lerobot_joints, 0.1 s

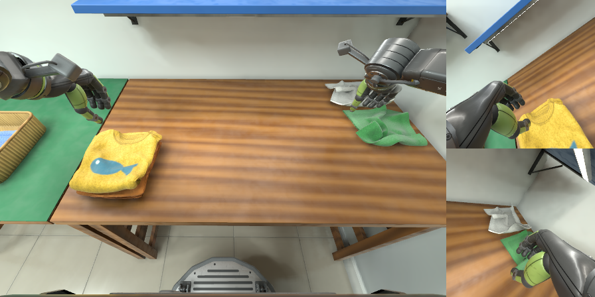R joints 111 58 -116 97 -123 80 -82, 560 -409 120, 12 -4 -99, 59 -80 10, 31, tips 15 24 124, 21 70 125, 4 71 126, -12 71 122, -28 73 109. L joints 125 77 -108 128 73 -69 57, 441 285 193, 11 -5 -99, -99 -1 -11, 29, tips 15 -25 124, 21 -69 126, 4 -69 126, -12 -70 122, -28 -72 109. Torso joints 305. Base. Head 0 52. Camera 97 0 487, 62 0 -78, 0 -100 0
{"right_j1.pos": 111.5, "right_j2.pos": 58.2, "right_j3.pos": -115.8, "right_j4.pos": 96.7, "right_j5.pos": -123.3, "right_j6.pos": 79.5, "right_j7.pos": -82.4, "right_grip.pos": 33, "right_thumb_x.pos": 14.8, "right_thumb_y.pos": 23.9, "right_thumb_z.pos": 124.3, "right_index_x.pos": 21.0, "right_index_y.pos": 69.7, "right_index_z.pos": 125.4, "right_middle_x.pos": 4.3, "right_middle_y.pos": 71.0, "right_middle_z.pos": 125.6, "right_ring_x.pos": -12.0, "right_ring_y.pos": 71.0, "right_ring_z.pos": 122.0, "right_little_x.pos": -27.7, "right_little_y.pos": 73.4, "right_little_z.pos": 109.2, "left_j1.pos": 124.7, "left_j2.pos": 76.5, "left_j3.pos": -107.9, "left_j4.pos": 128.1, "left_j5.pos": 72.8, "left_j6.pos": -69.2, "left_j7.pos": 56.9, "left_grip.pos": 30, "left_thumb_x.pos": 15.3, "left_thumb_y.pos": -25.0, "left_thumb_z.pos": 124.3, "left_index_x.pos": 20.8, "left_index_y.pos": -69.2, "left_index_z.pos": 125.6, "left_middle_x.pos": 4.0, "left_middle_y.pos": -69.3, "left_middle_z.pos": 125.5, "left_ring_x.pos": -12.4, "left_ring_y.pos": -69.9, "left_ring_z.pos": 121.9, "left_little_x.pos": -27.7, "left_little_y.pos": -71.9, "left_little_z.pos": 108.9, "t1.pos": 305.2, "forward.pos": 0.0, "left.pos": 0.0, "turn_left.pos": 0.0, "pan.pos": -0.1, "tilt.pos": 51.5}

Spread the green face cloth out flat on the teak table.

{"right_j1.pos": 108.6, "right_j2.pos": 55.0, "right_j3.pos": -115.8, "right_j4.pos": 89.2, "right_j5.pos": -123.0, "right_j6.pos": 78.4, "right_j7.pos": -81.2, "right_grip.pos": 34, "right_thumb_x.pos": 14.9, "right_thumb_y.pos": 22.9, "right_thumb_z.pos": 124.5, "right_index_x.pos": 21.0, "right_index_y.pos": 70.2, "right_index_z.pos": 125.2, "right_middle_x.pos": 4.4, "right_middle_y.pos": 70.8, "right_middle_z.pos": 125.6, "right_ring_x.pos": -12.0, "right_ring_y.pos": 71.0, "right_ring_z.pos": 122.1, "right_little_x.pos": -27.7, "right_little_y.pos": 73.2, "right_little_z.pos": 109.2, "left_j1.pos": 124.7, "left_j2.pos": 76.5, "left_j3.pos": -107.9, "left_j4.pos": 128.1, "left_j5.pos": 72.8, "left_j6.pos": -69.2, "left_j7.pos": 56.9, "left_grip.pos": 31, "left_thumb_x.pos": 15.4, "left_thumb_y.pos": -24.7, "left_thumb_z.pos": 124.3, "left_index_x.pos": 20.7, "left_index_y.pos": -69.4, "left_index_z.pos": 125.7, "left_middle_x.pos": 4.1, "left_middle_y.pos": -69.5, "left_middle_z.pos": 125.6, "left_ring_x.pos": -12.5, "left_ring_y.pos": -69.4, "left_ring_z.pos": 121.9, "left_little_x.pos": -27.8, "left_little_y.pos": -71.7, "left_little_z.pos": 108.9, "t1.pos": 305.2, "forward.pos": -0.1, "left.pos": 0.1, "turn_left.pos": 0.0, "pan.pos": 0.1, "tilt.pos": 51.5}
